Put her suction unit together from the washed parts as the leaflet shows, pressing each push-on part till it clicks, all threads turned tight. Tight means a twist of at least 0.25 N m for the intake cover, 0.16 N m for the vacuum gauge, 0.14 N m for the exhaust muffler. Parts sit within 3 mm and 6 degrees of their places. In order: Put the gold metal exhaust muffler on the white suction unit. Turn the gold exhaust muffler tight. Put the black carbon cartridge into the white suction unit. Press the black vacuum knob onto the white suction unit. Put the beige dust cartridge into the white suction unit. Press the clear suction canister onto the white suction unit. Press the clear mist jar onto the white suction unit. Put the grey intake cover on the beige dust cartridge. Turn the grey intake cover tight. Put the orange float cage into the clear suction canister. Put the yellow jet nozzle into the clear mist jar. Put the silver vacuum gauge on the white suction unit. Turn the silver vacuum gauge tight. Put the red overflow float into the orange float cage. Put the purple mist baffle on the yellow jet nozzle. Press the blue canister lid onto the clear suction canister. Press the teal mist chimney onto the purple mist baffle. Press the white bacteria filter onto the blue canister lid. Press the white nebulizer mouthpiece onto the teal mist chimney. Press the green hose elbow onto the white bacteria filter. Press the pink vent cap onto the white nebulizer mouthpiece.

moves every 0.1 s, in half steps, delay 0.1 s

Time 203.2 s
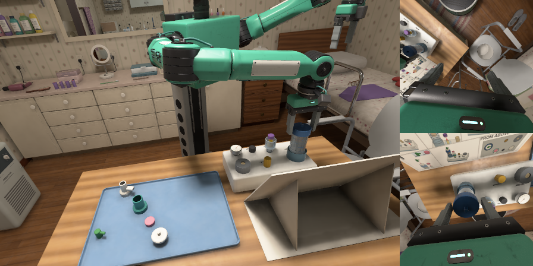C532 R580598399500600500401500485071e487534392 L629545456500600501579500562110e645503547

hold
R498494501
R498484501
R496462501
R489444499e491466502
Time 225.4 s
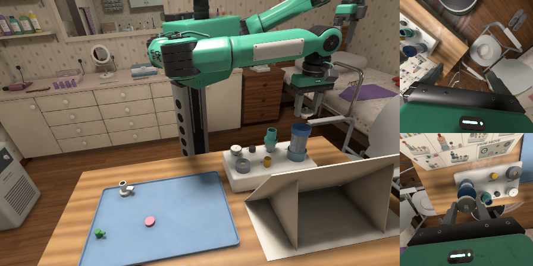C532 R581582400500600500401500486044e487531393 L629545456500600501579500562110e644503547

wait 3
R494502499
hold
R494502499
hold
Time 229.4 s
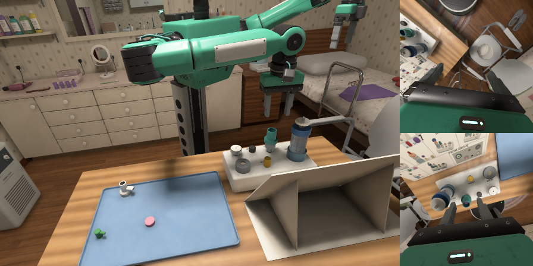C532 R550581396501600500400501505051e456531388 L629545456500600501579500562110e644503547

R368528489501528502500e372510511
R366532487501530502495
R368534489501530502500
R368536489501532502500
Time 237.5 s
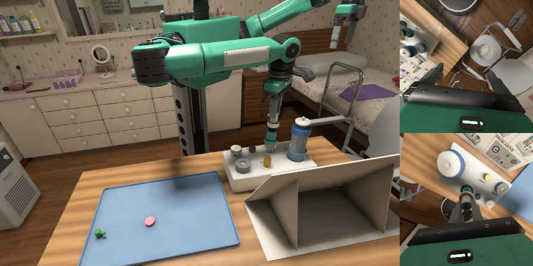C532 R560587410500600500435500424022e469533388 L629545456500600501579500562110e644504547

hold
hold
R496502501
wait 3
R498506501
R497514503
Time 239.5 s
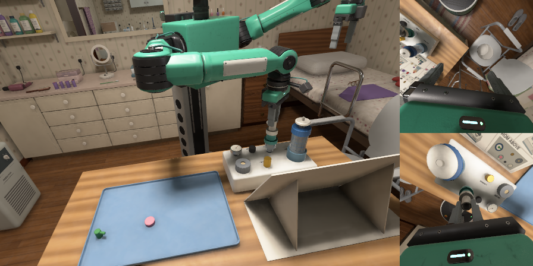C532 R560595410501600500435500424022e469537388 L629545456500600501579500562110e644504547

R496514501
R496504501
R496500501
R496496501
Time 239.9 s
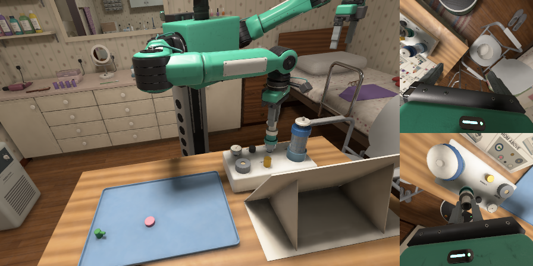C532 R560595410500600500435500424022e469537388 L629545456500600501579500562110e644504547

R496494501
hold
hold
R497500503500500500500
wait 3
R498500501500500500500
hold
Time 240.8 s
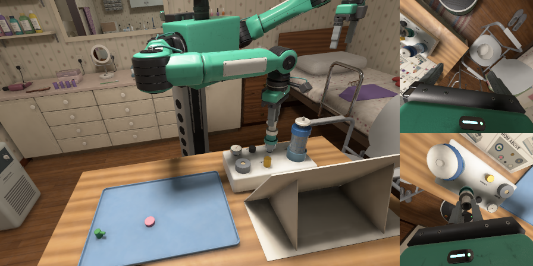C532 R560595410501600500435500424022e469537388 L629545456500600501579500562110e644504547

hold
hold
R498502501500500500513
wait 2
R498500501
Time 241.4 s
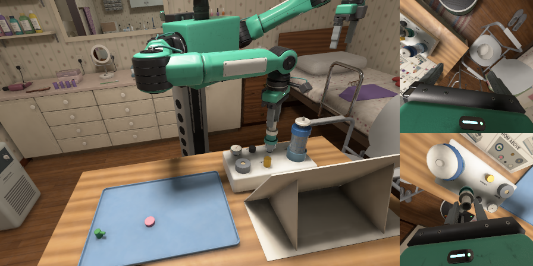C532 R560596410501600500435500424035e469537388 L629545456500600501579500562110e644504547

R498498501
R497490503
R494478499500502500500
R485464494500506500500
R469458487500514500500
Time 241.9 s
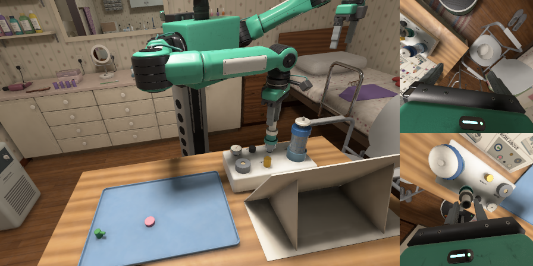C532 R559592410501600500434500425035e467535388 L629545456500600501579500562110e644504547

R436466472500526500500
R405480459500536500500
R385498447500544500500
R378510444501552502500e379502513
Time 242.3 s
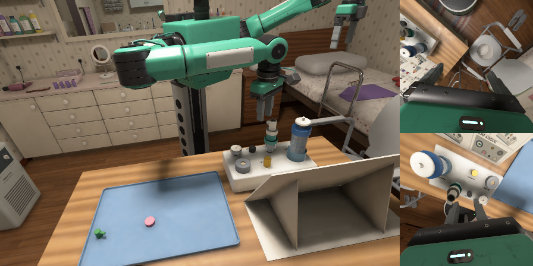C532 R544586403501600500420501440035e448534388 L629545456500600501579500562110e644504547

R378520444500556503500
R379524446498560501497
R380530447500562500500
R382532446501564502500
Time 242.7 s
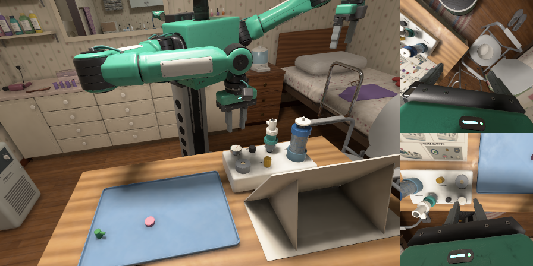C532 R518590390501600500402501479032e421537394 L629545456500600501579500562110e644504547

R382534446500566503500
R382536446500566503500
R383538448498568501500e419512550
R386536448500568500500e427510549
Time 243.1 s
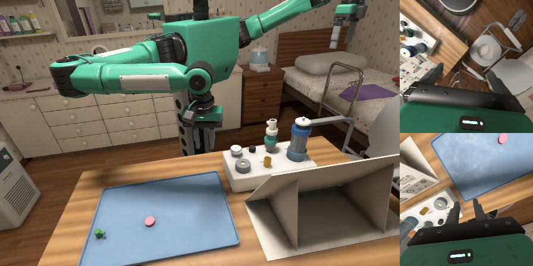C532 R493597378500600500404500527032e401542404 L628545456500600501579500562110e644504547

R386536448500568500500e435510550
R386540448498566501500
R387542450498566501500
R386542448498566501500
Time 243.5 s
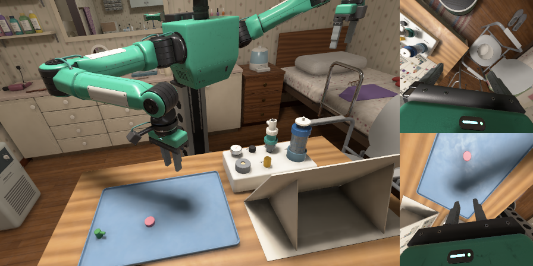C532 R469606366501600500429500571032e387544415 L628545456500600501579499562110e644504547

R386544448498564501500
R387546450498560501500
R387546450498558501500
R389548451500554500500
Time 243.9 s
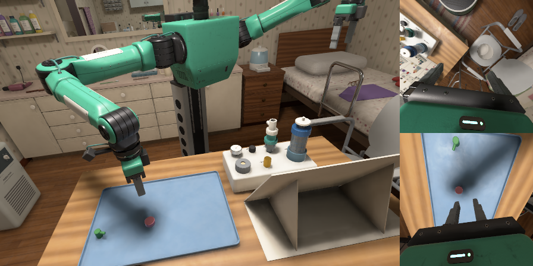C532 R445615354500600500469500595032e381545422 L628545456500600501579499562110e644504547

R391550451500550500500
R400548455498542501500
R420544464498532501500
R441538475498522501500
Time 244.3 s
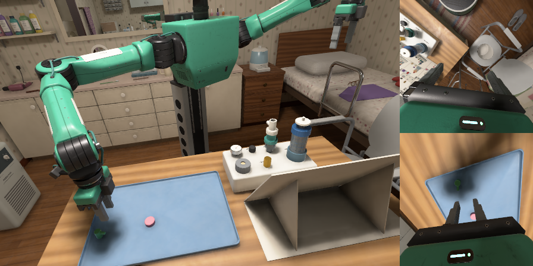C532 R422626343501600500503500600032e380545423 L628545456500600501579499562110e644504547

R469530487498512501500
R489520496498506501500
hold
R503502503
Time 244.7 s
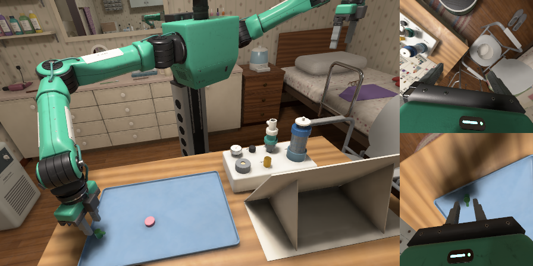C532 R416632340500600500512500599032e381546422 L628545456500600501579499562110e644504547

hold
hold
R500500503
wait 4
R501500502
R504498502
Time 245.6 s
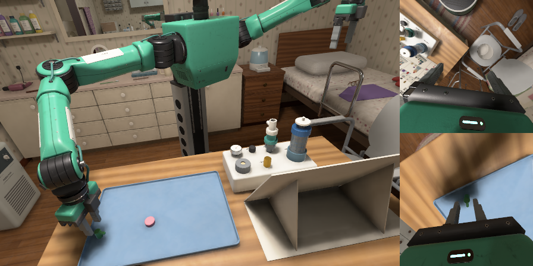C532 R416632340500600500512500599032e381546422 L628545456500600501579499562110e644504547

hold
hold
R501502504
R503510503
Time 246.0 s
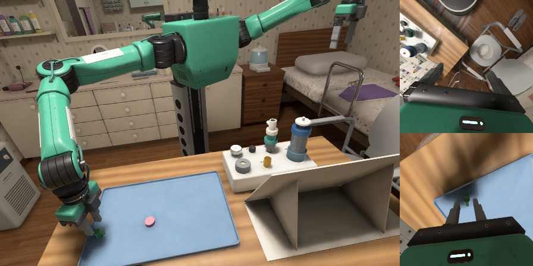C532 R417632341500600500512500599032e381546421 L628545456500600501579499562110e644504547

R503520503
R503532503
R501540502
R501536502
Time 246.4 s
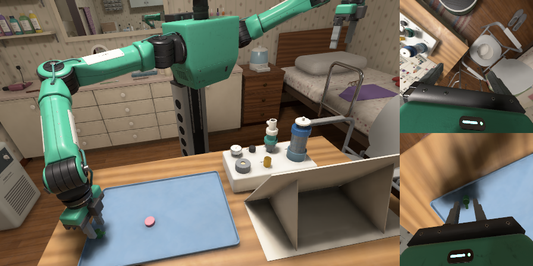C532 R417638341500600500512500599032e383546420 L628545456500600501579499562110e644504547

R500524503
R500512503
hold
hold
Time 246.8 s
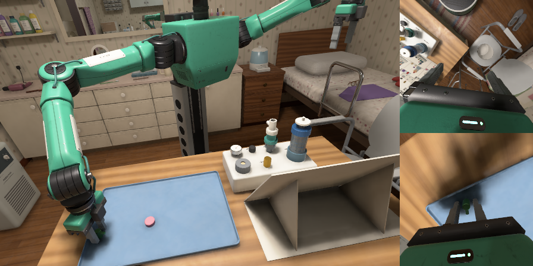C532 R417641341500600500512500599032e384547419 L628545456500600501579499562110e644504547

R501498502500500500475
hold
hold
hold
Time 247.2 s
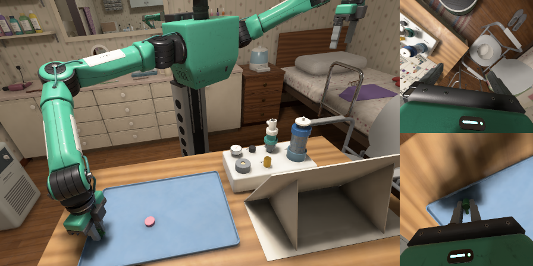C532 R417641340500600500512500599017e384547419 L628545456500600501579499562110e644504547

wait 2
R500494503
R503484503500498500500
R516468507500490500500
R535452515500480500500
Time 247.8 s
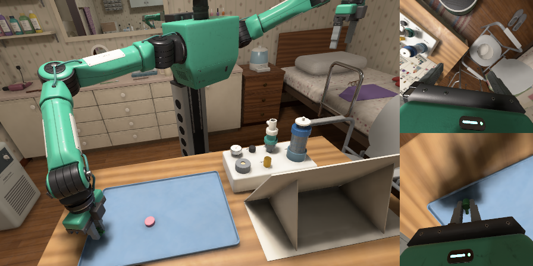C532 R419638341500600500509500600017e383546419 L628545456500600501579499562110e644504547

R564442525500466500500
R589438534500454500500
R605440538500446500500
R612444540500440500500
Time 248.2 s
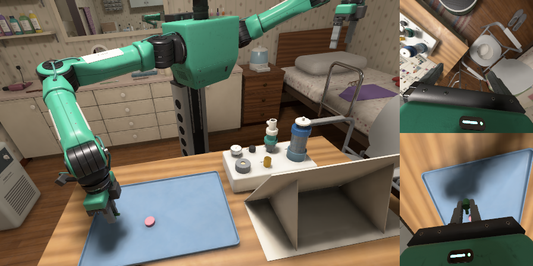C532 R436625347500600499478501597017e382545420 L628545456500600501579499562110e644504547

R611450542502436499500
R607452540502434499500
R605454538502434499500
R603458538500434500500
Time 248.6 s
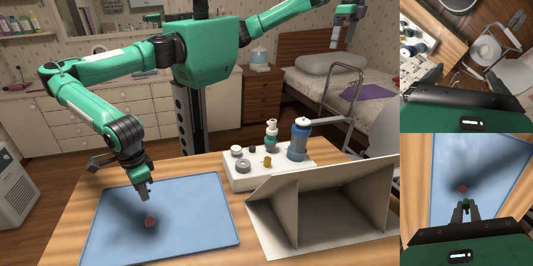C532 R459614355500600500435500576017e387546415 L628545456500600501579499562110e644504547

R600462538500432500500e544494459
R597462537500434500500e550492457
R597462537502434499500e554494456
R596464536502434499500e557496456
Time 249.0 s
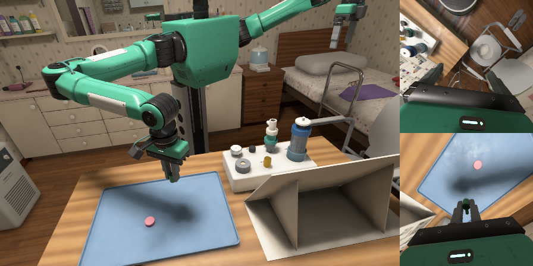C532 R480606363500600500406500535017e397545407 L628545456500600501579499562110e644503547

R594464534500432500500e564494456
R593466535500432500500e568492460
R594466537500432500500e573490459
R594468534500434500500e577486461
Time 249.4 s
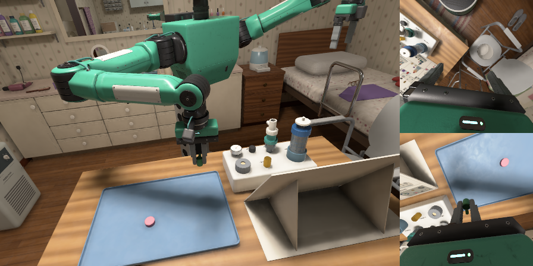C532 R500598371500600500401500485017e411543398 L628545456500600501579499562110e644503547

R594468534502434499500
R596468536500434497500
R597468537499434498500
R597466537500434500500
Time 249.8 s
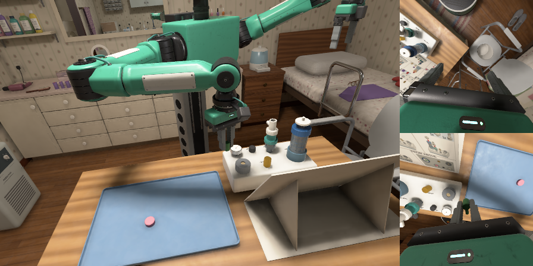C532 R521591378500600500421500439017e428541391 L629545456500600501579499562110e644503547

R600466538500434500500
R605468538500434497500e601480482
R608468541500434497500
R611466542500434500500
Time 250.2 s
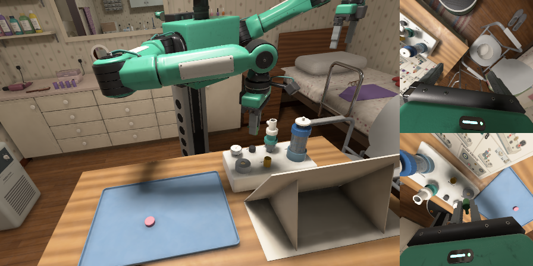C532 R543584386500600500459500409017e449537387 L629545456500600501579499562110e644503547

R616466542500436500500
R616468542499440498500
R610474540499446498500
R598480539499454498500
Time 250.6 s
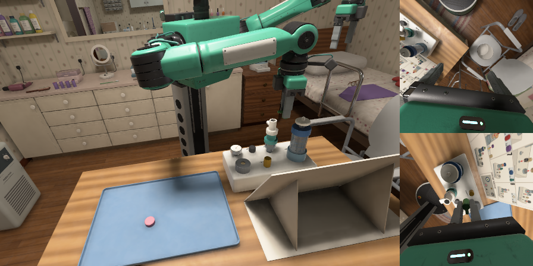C532 R568577395500600500503500400017e475534389 L629545456500600501579500562110e644503547

R576490531500468497500
R553498521500478497500
R526508510
R505514503
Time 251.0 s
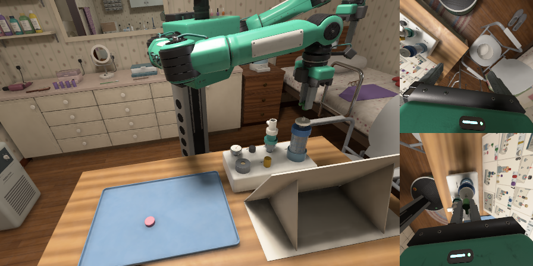C532 R581576400500600500521500402017e487533392 L629545456500600501579500562110e644503547

R497512500500500500500
hold
hold
hold
hold
